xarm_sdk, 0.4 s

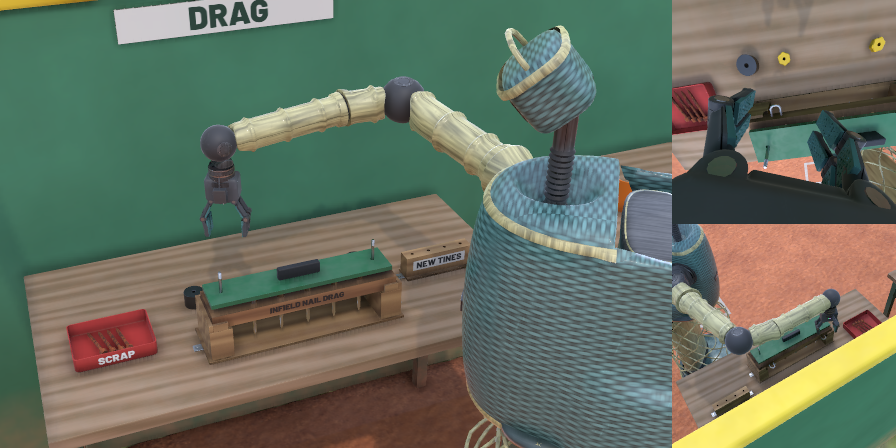R 831 -256 1016, -2 1 -100, -97 -23 2, 80. Camera 27 1431 2116, 25 -82 -51, -96 -29 0
arm.set_servo_cartesian([831.4, -256.2, 1015.5, 178.8, 0.7, -76.9])
arm.set_gripper_position(607)

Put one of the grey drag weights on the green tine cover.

arm.set_servo_cartesian([931.6, -256.8, 965.0, 180.0, 0.5, -42.4])
